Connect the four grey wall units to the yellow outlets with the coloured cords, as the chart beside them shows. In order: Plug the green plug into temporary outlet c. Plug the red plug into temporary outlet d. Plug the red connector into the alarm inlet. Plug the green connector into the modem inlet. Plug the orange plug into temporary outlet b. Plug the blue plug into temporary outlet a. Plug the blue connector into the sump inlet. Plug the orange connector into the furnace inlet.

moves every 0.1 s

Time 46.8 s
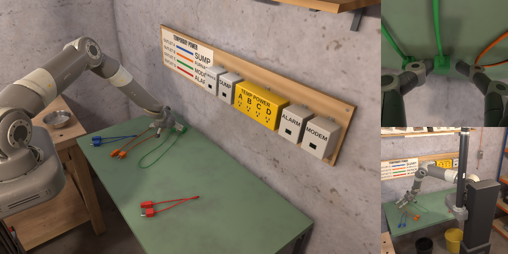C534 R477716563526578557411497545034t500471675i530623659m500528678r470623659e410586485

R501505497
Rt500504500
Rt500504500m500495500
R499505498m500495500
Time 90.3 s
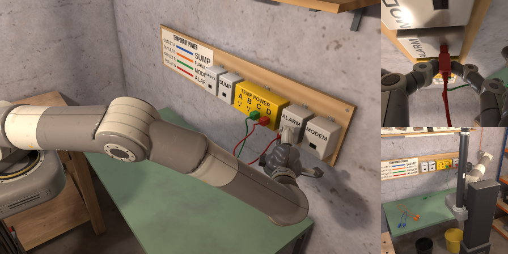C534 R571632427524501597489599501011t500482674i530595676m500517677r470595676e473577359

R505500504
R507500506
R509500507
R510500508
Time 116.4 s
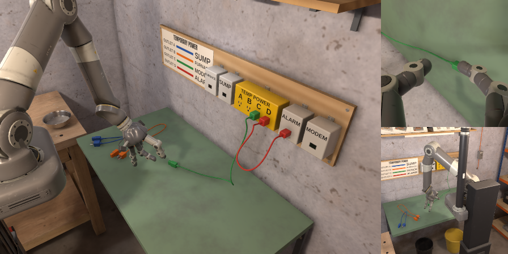C534 R465693479562578488434560546041t500467676i530625657m500531678r470625657e403544469

R502499499501518497500
R502499499501518498500
R503499499501518500500
R503499499502518502500
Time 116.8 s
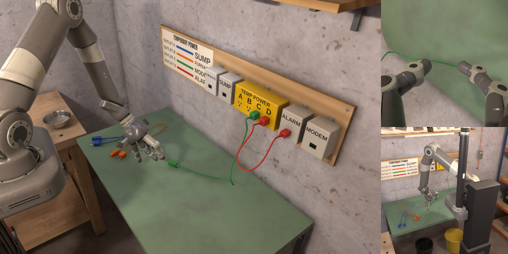C534 R465693478559576473451560563041t500467676i530625657m500531678r470625657e407546470

R503499498502517505500
R503499498501515507500
R502499499501510505500
R501499500
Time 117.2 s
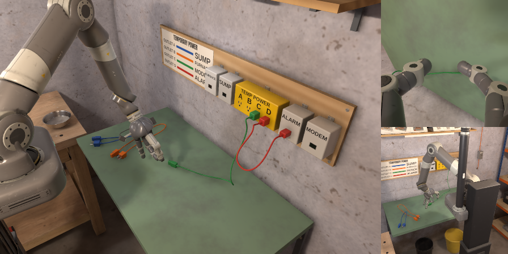C534 R466692477546581463461555574041t500467676i530625657m500531678r470625657e416546466

hold
hold
hold
hold
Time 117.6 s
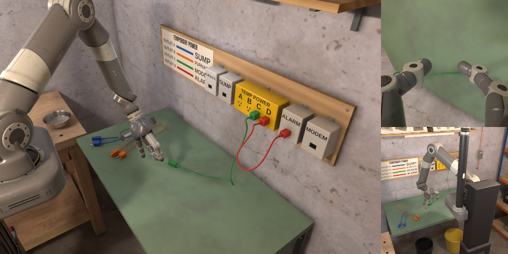C534 R466692477546581463462555574041t500467676i530625657m500531678r470625657e417546466

R501499499501506504500
R502499499501513508500
R505499498502516510500
R505499498502516510500
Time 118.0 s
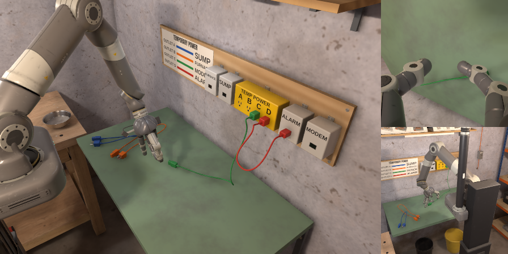C534 R467692477532585459468551580041t500467676i530625657m500531678r470625657e425546462

R503498498502516509500
R503499498502517509500
R504499497502517510500
R504499497502516510500
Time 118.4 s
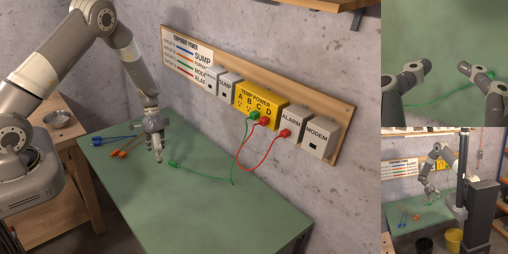C534 R467692476509589456483545588041t500467676i530625657m500531678r470625657e436548456

R504499498503516509500
R504499499503516510500
R506499498504515510500
R508500499506514511500
